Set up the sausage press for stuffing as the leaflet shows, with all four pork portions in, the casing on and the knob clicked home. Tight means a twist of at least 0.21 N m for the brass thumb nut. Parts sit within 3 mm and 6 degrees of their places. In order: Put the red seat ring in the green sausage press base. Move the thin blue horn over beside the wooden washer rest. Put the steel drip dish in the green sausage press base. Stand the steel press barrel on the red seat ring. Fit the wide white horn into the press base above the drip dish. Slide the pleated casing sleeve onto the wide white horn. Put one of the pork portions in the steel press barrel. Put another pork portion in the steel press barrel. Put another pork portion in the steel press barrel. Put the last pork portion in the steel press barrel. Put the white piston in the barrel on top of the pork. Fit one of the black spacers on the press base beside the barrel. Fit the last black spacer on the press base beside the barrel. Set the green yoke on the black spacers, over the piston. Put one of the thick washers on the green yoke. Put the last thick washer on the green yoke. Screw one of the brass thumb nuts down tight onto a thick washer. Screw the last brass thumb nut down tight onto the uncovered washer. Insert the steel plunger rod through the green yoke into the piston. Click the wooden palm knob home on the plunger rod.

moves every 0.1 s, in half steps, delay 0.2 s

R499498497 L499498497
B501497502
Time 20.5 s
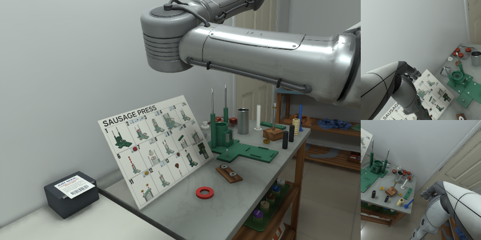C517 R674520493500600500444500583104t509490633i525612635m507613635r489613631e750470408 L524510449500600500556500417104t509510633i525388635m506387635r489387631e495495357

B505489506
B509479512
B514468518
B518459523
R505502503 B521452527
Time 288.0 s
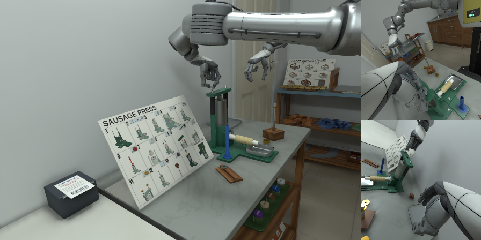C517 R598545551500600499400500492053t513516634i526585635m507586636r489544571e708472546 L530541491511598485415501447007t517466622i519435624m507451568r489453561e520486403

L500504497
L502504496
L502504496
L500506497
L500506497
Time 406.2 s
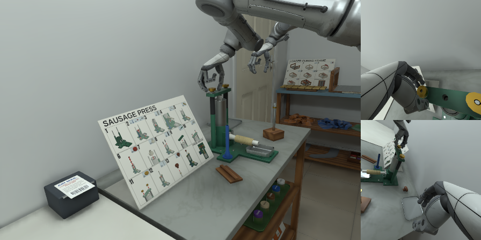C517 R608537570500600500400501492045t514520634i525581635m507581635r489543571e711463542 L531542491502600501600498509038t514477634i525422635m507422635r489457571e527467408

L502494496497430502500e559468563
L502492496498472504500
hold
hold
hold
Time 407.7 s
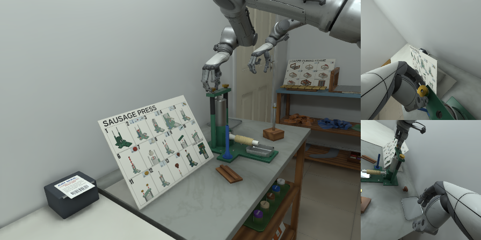C517 R608537570500600500400500492045t514520634i525581635m507581635r489543571e711463542 L531542491500600499579500561027t515471634i526428636m507428636r489457571e540461424

L500498497501550502500t500492498i499507499m500508498r500500497
L499498496500574500500t501488497i499509498m499510497e473492453
L500498497500596500500t501488497r500500497
L502498499502604499500t501486496m500508497r500500497e454500419
L500498497502606499500t501486496r500500497
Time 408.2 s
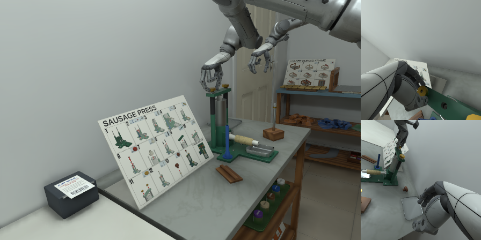C517 R608537570500600500400500492045t514520634i525581635m507581635r489543571e711463542 L531542491500600499598500518024t515469634i525429635m506430635r489457569e535459416

L500498497502606499500t501486496r500500497e455516406
L502498499502606499500t501486496r500499497
L502498499503606498500t501486496r500499497e468520416
L502498499503606498500t501486496r500499497
L502498499503594498500t501486497
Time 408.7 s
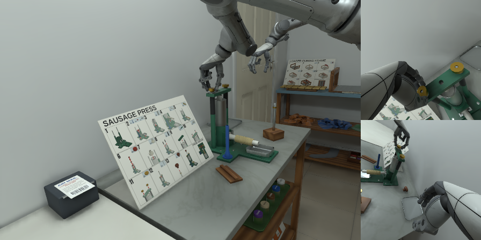C517 R608537570500600500400500492045t514520634i525581635m507581635r489543571e711464542 L531542490499600498569499427024t515469634i526430635m507430635r489456564e524461393

L503500498500580497500t500486497r500499498e508478484
L502498499500572497500t500486497
L500498500502568499500t500486496r500499499e499504506
L500498500503566500500t501485496r500498499e474560500
L502498499501568502500t501485496i499504499m500506498e461604502
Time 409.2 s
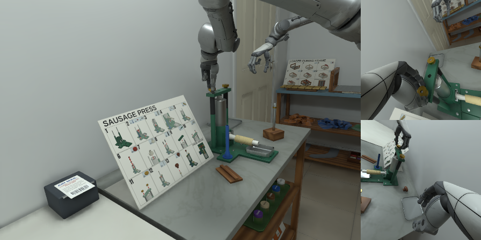C517 R608537570500600500400500492045t514520634i525581635m507581635r489543571e711464542 L531542491500600499496499400024t515470634i526430635m507431635r489455561e523458383

L502498499500582500500t501485496e464630518
L500498497499596498500t501485496
L502498499499588498500t501485496
L504498499499568498500t500485496i500506499
L503498498499538498500t500486496
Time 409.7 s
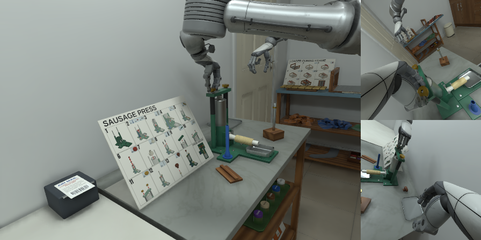C517 R607537570501600500400501492045t514520634i525581635m507581635r489543571e711463542 L530542491499600500429500430024t515470634i525430635m507431635r489453560e516481386

Lt500485496
Lt500485496i499504499
Lt500485496
Lt500488497m500504499
L503496498t500495499i500501499m500502499
L503496498498496501500t500501500i501500500m500499500
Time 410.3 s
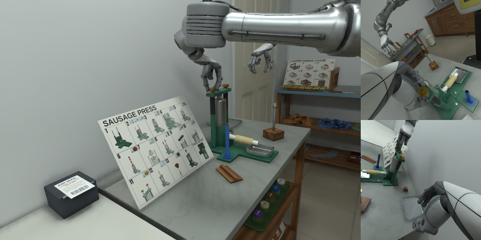C517 R608537570500600500400500492045t514520634i525581635m507581635r489543571e711463542 L531542491500600501415501448024t515471634i526431635m507431635r489453560e517487394

L500496497498460501500i500499500e496478472
L500498497498416501500m500498500
L501498494500404500500t500500499i500498500m500498500
L502500493501414502500t500501500i500497500m500497500e512426463
L502500496501420502500t499504499i500493500m500493500r500501503
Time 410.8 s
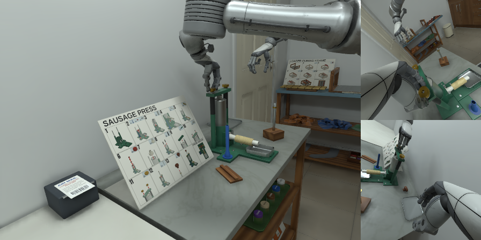C517 R608537570500600500400500492045t514520634i525581635m507581635r489543571e711463542 L530542491500600499442499419028t514474634i526430635m507430635r489453560e516482387

L502498496502422499500t499504500r500501505
L503500495502424499500t500502500r500501506e497504490
L501500494501420502500r500501506e488536497
L498500497502404503500r500501505
L500498500502392503500t500499500r500502504
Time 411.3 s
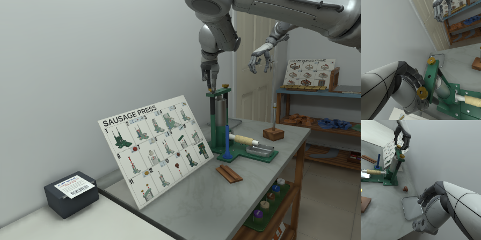C517 R608537570500600500400500492045t514520634i525581635m507581635r489543571e711463542 L531542491501600498511498401038t514477634i526423635m507423635r489454565e518469380

L503496500501388502500r500502503e516496576
L503496500500388503500
L500496500498388504500
L499496498498388504500e545480607
L498496497498388504500e554478605
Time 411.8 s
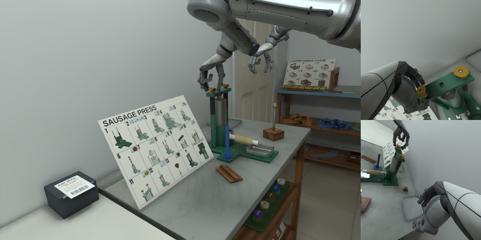C517 R608537570500600500400500492045t514520634i525581635m507581635r489543571e711463542 L531543491502600500589498455038t514476634i526422635m507423635r489457571e520471394

L500494497498388504500e555490599
L502496496497388502500e568474597
L500496497497402502500e578456586
L500492497498444504500
L500492497498482504500
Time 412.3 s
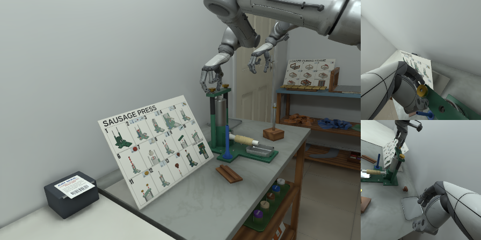C517 R608537570500600500400501492045t514520634i525581635m507581635r489543571e711463542 L531543491502600501585498553038t514476634i526422635m507423635r489457571e534466418

hold
hold
hold
hold
L500498497500502500500t501496500i500504500m500504500
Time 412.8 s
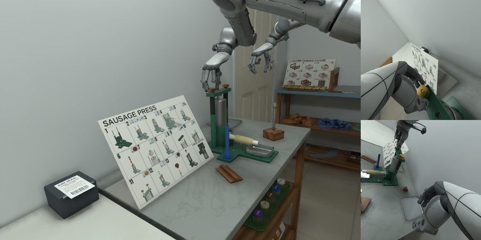C517 R607537570500600500400501492045t514520634i525581635m507581635r489543571e711463542 L531542491500600500576500565038t514476634i526422635m507423635r489457571e540462424

L500498497500504500500i500505500m500505500
L499498496500506500500t501496500
Lt501497500i500505500m500505500
L500498497501506502500t500497500i500505500m500505500e504496502
L500498497501510502500t500497500i500505500m500502500
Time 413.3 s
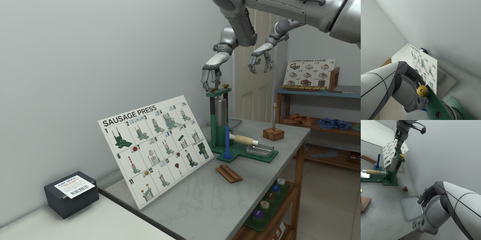C517 R608537570500600500400500492045t514520634i525581635m507581635r489543571e711463542 L531542491500600499578500563029t515472634i526427635m507427635r489457571e540462424

L502498496500514500500t500499500i499500500m500499500
L502498499502530499500t500496499i499503499m500503499
L502498499502550499500t501491498i499506498m499506498r500500497
L500498497500576500500t500491498
L500498497500596500500t500491498r500500497e461494434
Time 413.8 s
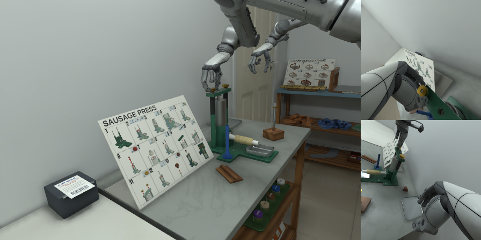C517 R608537570500600500400500492045t514520634i525581635m507581635r489543571e711463542 L531542491500600500588500547026t515470634i526428636m507428636r489457571e539460422

L500498497502604499500t500490497i499507498r500500497
L500498497502604499500t501488497m500506498r500500497e454508412
L500498497502606499500t501488496i499507498m501507497r500500497
L502498499503604498500t500487497r500499497e460520410
L500498497503604498500t500487497r500499497
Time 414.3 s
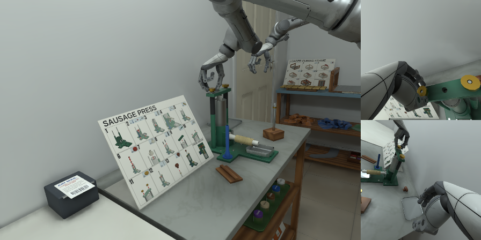C517 R608537570500600500400500492045t514520634i525581635m507581635r489543571e711463542 L531542491500600498591500459024t515470634i526430635m506430635r489457566e528459403

L503498498503604498500t500487497m500506498r500499497
L502498499502592499500t500487497e491502456
L503498498502580499500t500487497r500499498e510474490
L502498499500574497500t500487497
L500498500502566499500t500487497r500498499e501502507
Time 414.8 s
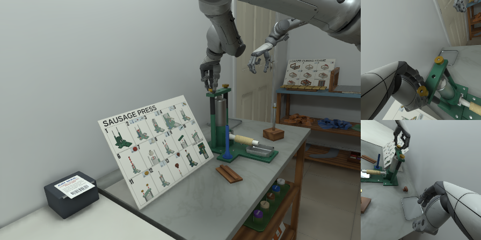C517 R607537570501600500400501492045t514520634i525581635m507581635r489543571e711464542 L531543490499600499522499403024t515470634i526430635m507430635r489456562e522462384

L500498500503564500500t500486496e474560500
L502498499500566500500t501486496i499505499m500504498e460602498
L500498497499578498500t501486496e462626517
L500498497499594498500t501486496
L502498499500588497500t500486496
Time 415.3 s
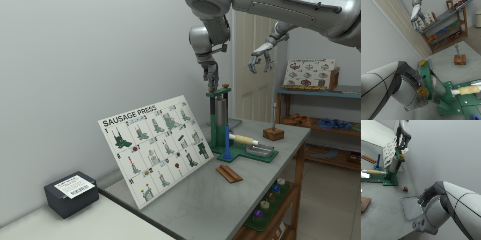C517 R608536570500600500400500492045t514520634i525581635m507581635r489543571e711463542 L531542491499600500460499408024t515470634i526430635m507431635r489454560e519468383

L503498500499570498500t500487496m500505498
L503498498499540498500t500486496
L503498498500516500500t500486497
L503498498498504501500t500485496m500504499
Lt500485496
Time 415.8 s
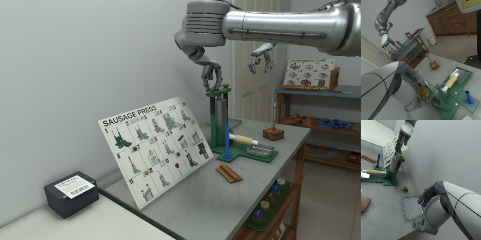C517 R607537570500600500400501492045t514520634i525581635m507581635r489543571e711463542 L531543491500600501415501447024t515471634i526431635m507431634r489453560e517487393

L502498499t500487497i499504499m500503499
L502496499t500495499i500502500m500501500
L502494499498496501500t500501500i500499500m500500499
L500496497498462501500m500499500
L500498497498420501500i500499500e494456441
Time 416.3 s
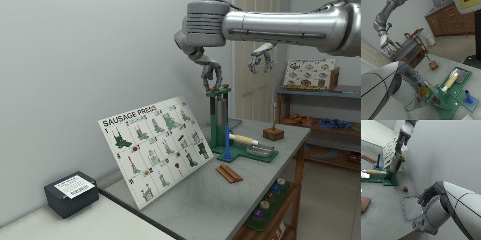C517 R608537570500600500400500492045t514520634i525581635m507581635r489543571e711463542 L531542491500600500415500448025t515471634i526430636m507431635r489453560e517487394

L501498494500406500500t500500499i500498500m500498500
L502498493501412502500t500501500i500497500m500497500e511424459
L503500495501418502500t499504500i500494500m500493500r500501502
L502500496503422500500t499504500i500494500r500501505
L503500495502424499500t500502500r500501506e500498490
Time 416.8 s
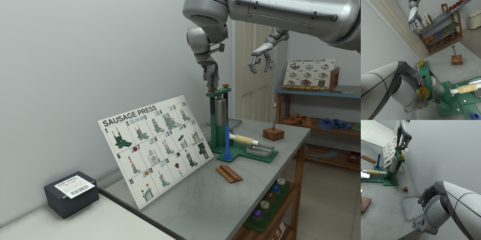C517 R608536570500600500400500492045t514520634i525581635m507581635r489543571e711463542 L530542491499600499468498405030t515474634i526428635m507428635r489453560e517474383

L501500494500420500500m500498501r500501506e490532500
L499500496501406502500t500499500r500501505
L499498498502394503500r500502504
L500496500502390503500r500501503e515498575
L503498500500390503500
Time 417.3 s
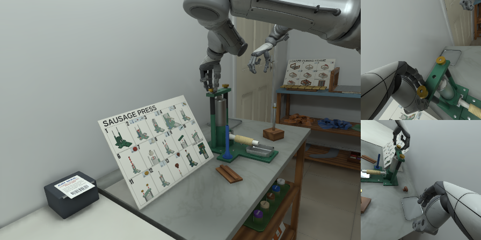C517 R607537570501600500400501492045t514520634i525581635m507581635r489543571e711463542 L531543490501600499545498411038t514477634i526422635m507422636r489456569e518471382

L502498499500388503500e534488603
L500498497498388504500e545482607
L499496498498388504500e554480605
L500496497497388502500
L500496497497388502500e568476597
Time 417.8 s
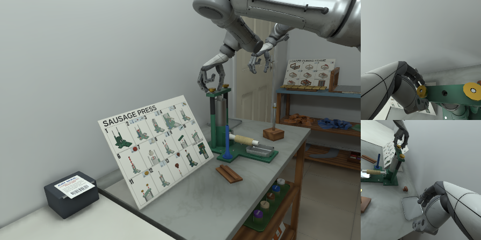C517 R608537570500600500400500492045t514520634i525581635m507581635r489543571e711463542 L531543491502600501600498493038t514476634i526422635m507422636r489456571e525469404

L500496497497400502500e580454590
L500492497498440504500e557466557
L502492496498478504500e525492526
Le509502511
hold
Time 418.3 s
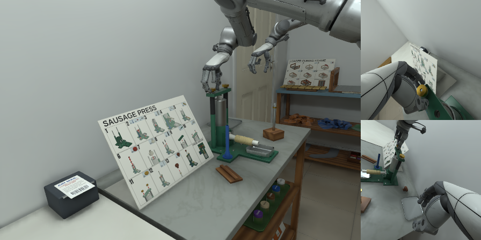C517 R608537571500600500400500492045t514520634i525581635m507581635r489543571e711463542 L531543491501600501575499566038t514476634i526422635m507422636r489456571e540461424

Lt500499500i500502500m500503500
L500498497500502500500t501496500i500505500m500506500
L500498497500504500500
L499498496500504500500t501496500i500505500m500506499
L498498494500504500500t500497500i500505500m500501499
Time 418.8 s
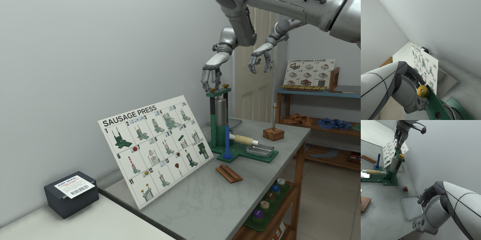C517 R608537570500600500400500492045t514520634i525581635m507581635r489543571e711463542 L531542491500600500576500565032t515474634i526425635m507426636r489456571e541460425

L499498496500506500500t500497501i500505500
L500498497500506500500t501497500i500505500
L500498497500508500500t500497499i499502499m500502500
L500500497500516500500t501492497i499504498m500505499r500500497
L500500497502534499500t501487496i498507497m500507498
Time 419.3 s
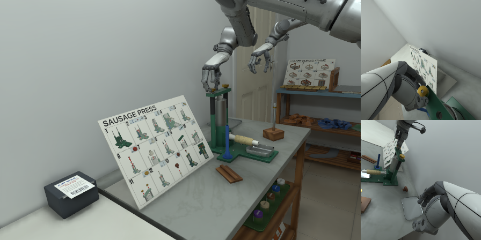C517 R608537570500600500400500492045t514520634i525581635m507581635r489543571e711463542 L531542490500600500579500562026t515471635i526430636m507428635r489456571e540460424

L500498497502552499500t501488497r500500497
L500498497503576500500t500492499i499506499m500504499r500500497
L500498497501596502500t500491498r500500497e461492431
L500498497500606500500t500489498i500507499m500505499r500500497
L500498497502606499500t501487496m500505498r500499497e453508410
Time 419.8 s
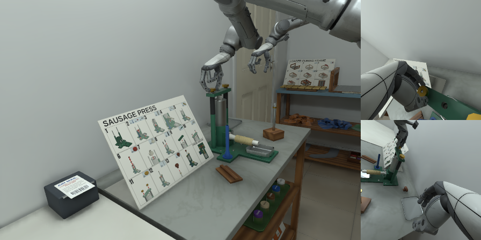C517 R608537570500600500400500492045t514520634i525581635m507581635r489543571e711463542 L530542490500600500599500517024t515470634i525430635m507430635r489456567e535459416

L500498497503606498500t500487497i499507498r500499497
L500498497502606499500t500487497r500499497e460522410
L500498497502606499500t500488497r500499497
L502498496500602497500t500487497e479512435
L500498497502590496500t500488497r500499499
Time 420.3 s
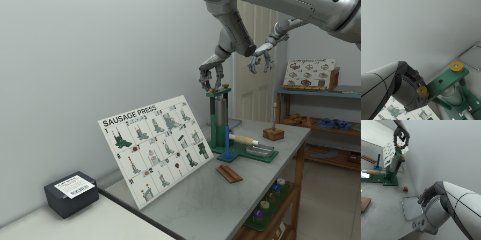C517 R607537570500600500400501492045t514520634i525581635m507581635r489543571e711463542 L530543490499600498567500426024t515470634i525430635m507431635r489455562e524460393

L503498498502578496500t500488497r500499499e509476488
L500498497502570499500t500488497
L499498498502564499500t500488497e502500509
L502498499502562499500t500488497e476556501
L502498499500562500500t500488496e460600498
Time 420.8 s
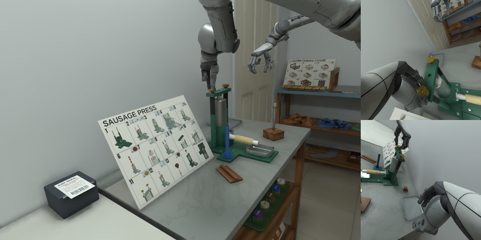C517 R608537570500600500400500492045t514520634i525581635m507581635r489543571e711463542 L530543490499600499496499400024t515470634i525430635m507430635r489454560e524457384

L500498497499576498500t500487496e460630511
L500498497499592498500t500487496
L502498496500590497500t500487497
L503498498499572498500t499488497
L502498496499544498500t499488497
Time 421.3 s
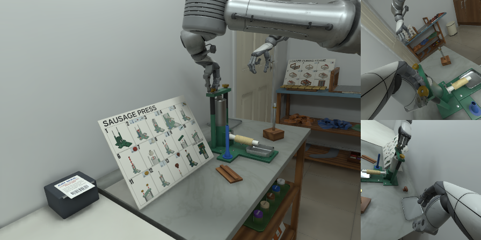C517 R607537570501600500400501492045t514520634i525581635m507581635r489543571e711463542 L530543491499600501431500427024t515470633i525430635m507431635r489454560e516480386

Lt499488497
L502498496497504500500t499488497
Lt499492498i500504499m500503499
Lt499493498m500502499
L502496496t500497500i500502500m500501500
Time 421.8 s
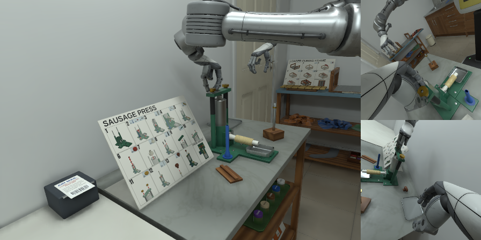C517 R608537570500600500400500492045t514520634i525581635m507581635r489543571e711463542 L531543491500600500414500448024t515470634i525430635m507431634r489454560e517487394

L502494496500498500500t500499500i499500500m500499500
L500496497500466500500t500500499i499499500e497482477
L499498496498422501500t500500499i500499500m500499500
L501498494501406502500i500498500m500499500
L502498496503412500500t500501500i500498500m500498500e511424459
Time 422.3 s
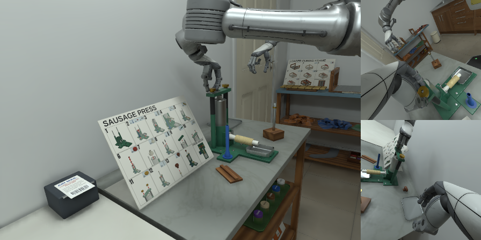C517 R608537570500600500400500492045t514520634i525581635m507581635r489543571e711463542 L530543491500600499425499434027t515472634i525429636m507430635r489454560e517485392

L500498497503420500500t499504501i500494500m500494500r500501502
L500498497503424500500m500493500r500501505
L503500495503426500500m500495500r500503507e503488490
L502500496503424500500r500502507e489530496
L499500496503412500500r500501506
